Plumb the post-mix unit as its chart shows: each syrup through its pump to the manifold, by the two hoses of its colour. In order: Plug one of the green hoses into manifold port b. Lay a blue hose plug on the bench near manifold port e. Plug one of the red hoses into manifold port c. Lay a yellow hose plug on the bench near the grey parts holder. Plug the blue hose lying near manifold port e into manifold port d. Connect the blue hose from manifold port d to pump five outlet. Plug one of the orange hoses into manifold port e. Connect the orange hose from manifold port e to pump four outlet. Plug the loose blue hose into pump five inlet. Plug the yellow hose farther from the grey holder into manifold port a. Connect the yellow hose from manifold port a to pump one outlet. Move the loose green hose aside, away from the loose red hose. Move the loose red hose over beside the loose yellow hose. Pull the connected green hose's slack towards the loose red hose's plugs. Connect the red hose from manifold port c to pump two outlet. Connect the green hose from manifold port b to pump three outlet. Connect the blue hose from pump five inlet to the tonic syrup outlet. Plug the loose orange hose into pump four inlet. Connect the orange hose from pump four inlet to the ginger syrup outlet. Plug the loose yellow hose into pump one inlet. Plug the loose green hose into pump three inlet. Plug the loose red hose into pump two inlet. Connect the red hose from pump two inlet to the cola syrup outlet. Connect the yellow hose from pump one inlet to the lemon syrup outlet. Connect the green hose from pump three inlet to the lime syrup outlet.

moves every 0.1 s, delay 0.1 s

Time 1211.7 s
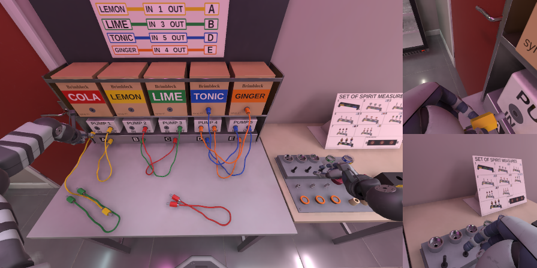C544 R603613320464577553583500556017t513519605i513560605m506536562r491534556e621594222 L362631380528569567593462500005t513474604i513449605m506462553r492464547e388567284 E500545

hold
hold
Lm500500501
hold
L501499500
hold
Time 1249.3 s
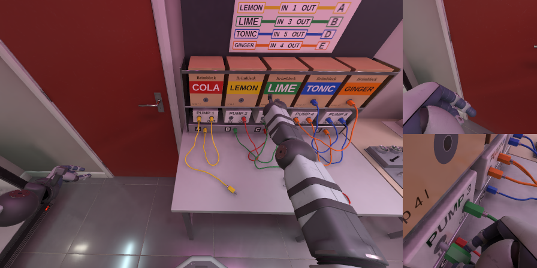C544 R586630405466576555592540501007t512526604i513552606m505538553r491536547e560579309 L397615320537577552581500442016t513481604i513440605m506464563r492466555e374590221 E500545

Rt505522492i504478491
Rt505523491i504477490
Rt506525490i505475489
Rt507529487i506471485
R501497500t509541474i509460471
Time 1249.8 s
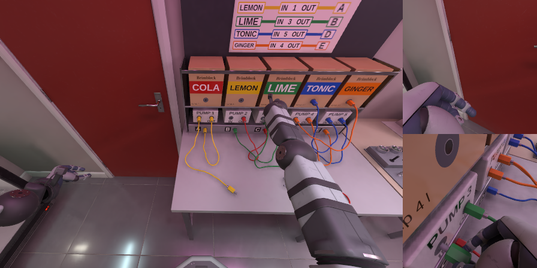C544 R586630405466576555592540501005t512527604i514552606m505538553r491536547e560579309 L396615320537577552581500442016t513481604i513440605m506464563r492466555e374590221 E500545

R501496501t510545468i512457466
R501496503
R502496504t510543469i512456465
R502497504t511540471i513453463
R502498504t511537473i513451462
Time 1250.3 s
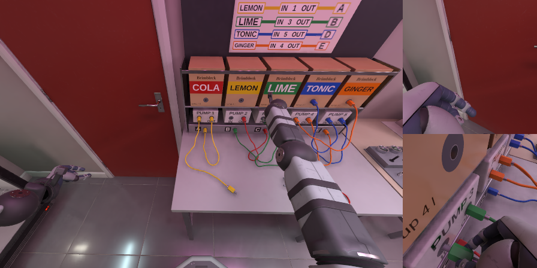C544 R586629406466576555592540501002t510533602i512556606m505538553r491536547e561580309 L397615320537577552581500442016t513481604i513440605m506464563r492466555e374590222 E500545

hold
hold
Rt513536474i514450462
hold
R502497503
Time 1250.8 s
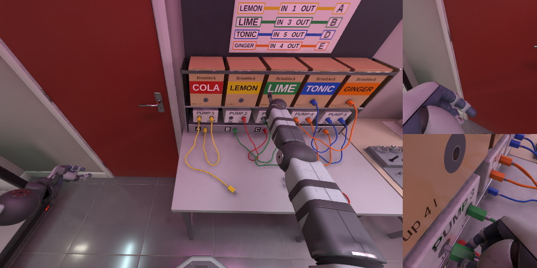C544 R586629407466577555592540501001t509534602i512557605m505538553r491536547e562581309 L397615320537577552581500442016t513481604i513440605m506464563r492466555e374590222 E500545

R501497503
R500496503e500495501
R499496504e499494500
R498495504t514536475e499496500
R498494505e501502500
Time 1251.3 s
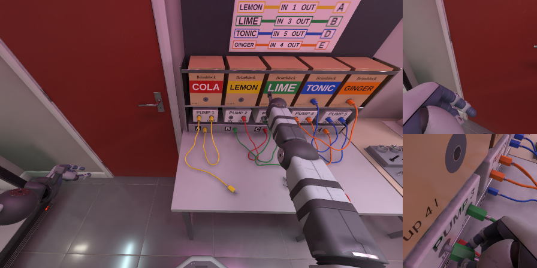C544 R585628407466577554592540500001t509534601i512557606m505538553r491536547e562579309 L397614320537577552581500442016t513481604i513440605m506464563r492466555e374590223 E500545

R498494506
R498495506t510536473i512449464
hold
hold
Rt513533475i513447464
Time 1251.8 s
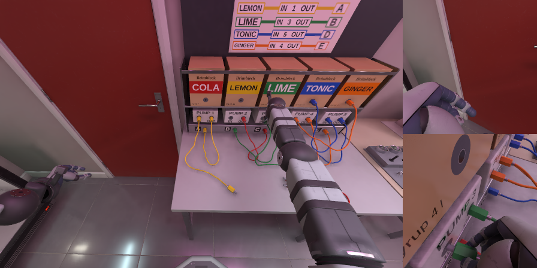C544 R585628407466577554592540500000t506538600i512560606m505538553r491536547e562581309 L396614320537577552581500442016t513481604i513440605m506464563r492466555e374590223 E500545

hold
hold
R498495503
R497495504e499494500
R496494505e500497499
R495493505e501502500
